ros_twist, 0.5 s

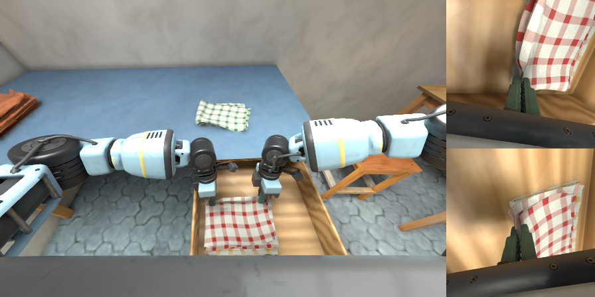R 395 -135 725, -31 6 -95, -95 -5 31, 4. L 386 38 725, -30 -9 -95, -95 -4 30, 4. Base. Head 0 52. Camera 207 0 1251, 62 0 -78, 0 -100 0

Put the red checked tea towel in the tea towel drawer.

right_twist: {linear: {x: 0.021, y: 0.002, z: -0.025}, angular: {x: 0.00, y: -0.02, z: 0.00}}
right_gripper: {position: 0.006}
left_twist: {linear: {x: 0.021, y: 0.001, z: -0.025}, angular: {x: 0.01, y: -0.02, z: -0.01}}
left_gripper: {position: 0.000}
cmd_vel: {linear: {x: 0.000, y: 0.000}, angular: {z: 0.000}}
head: {pan: 0.00, tilt: 0.00}
